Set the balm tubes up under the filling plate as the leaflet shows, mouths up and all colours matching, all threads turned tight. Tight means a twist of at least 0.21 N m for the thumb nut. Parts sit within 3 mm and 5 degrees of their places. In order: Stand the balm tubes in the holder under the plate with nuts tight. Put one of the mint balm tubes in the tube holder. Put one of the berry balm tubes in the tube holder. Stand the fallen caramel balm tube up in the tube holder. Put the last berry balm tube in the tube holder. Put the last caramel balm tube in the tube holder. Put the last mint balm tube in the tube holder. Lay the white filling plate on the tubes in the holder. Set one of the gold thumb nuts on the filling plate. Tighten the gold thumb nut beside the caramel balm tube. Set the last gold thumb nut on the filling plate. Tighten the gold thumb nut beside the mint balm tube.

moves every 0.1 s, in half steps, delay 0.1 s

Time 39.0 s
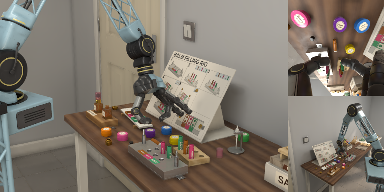C517 R508647626519593469592494538029t500472658i530620661m500525660r470624657e434484647

R498550508
R499526504
hold
hold
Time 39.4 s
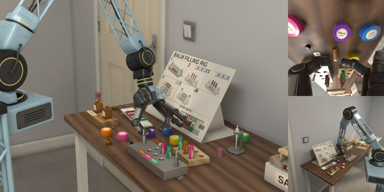C517 R508654627519593469592494538028t500473658i530620661m500525660r470624657e438489652

R500500500
hold
hold
hold
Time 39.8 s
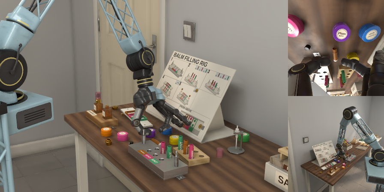C517 R508655627519593469592494539028t500473658i530620661m500525660r470624657e438489652

R498504499500502500500
R498510499501504498500
R498518499
R498522499
R501524498
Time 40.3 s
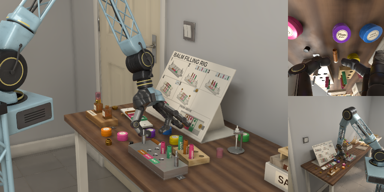C517 R507657627520593469593493537028t500473658i530620661m500525660r470624657e439491654

R500522500
R500518500
R500516500
R500512500
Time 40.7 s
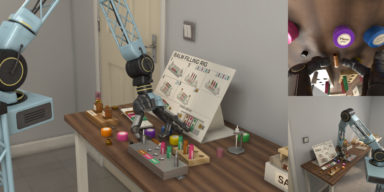C517 R507661627520593469593493537028t500473658i530620661m500525660r470624657e441494657

R500506500
R500502500
Rt500501500m500498500
Rt500504500m500495500
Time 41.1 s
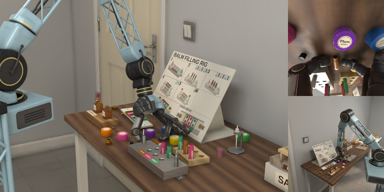C517 R507663627520593469593493537028t500473658i530620661m500524660r470624657e442495658

R500502500m500495500
Rt500504500m500495500
Rt500504500m500495500
Rm500495500
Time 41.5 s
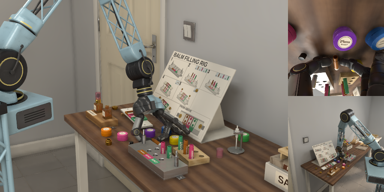C517 R507663627520593469593493537017t500477658i530620661m500518660r470624657e442496658

Rt500504500m500495500
Rt500504500m500495500
Rt500504500m500495500
Rt500500499i500504496m500498498r500499501
